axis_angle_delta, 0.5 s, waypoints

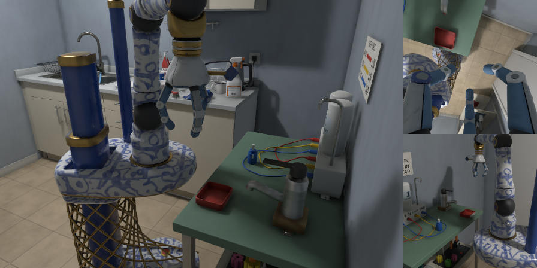R 224 -365 285, 0 0 -100, -60 -80 0, 60, tips 0 -38 147, 33 18 147, -33 19 147. Base. Camera 259 -934 501, -1 92 -39, 100 1 1

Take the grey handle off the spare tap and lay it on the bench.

position: 6.1 0.7 -1.2; rotation: 0.01 -0.01 1.00 34.2; thumb: 0.0 0.0 0.0; index: 0.0 0.0 0.0; middle: 0.0 0.0 0.0
base: 0.0 0.0 0.0
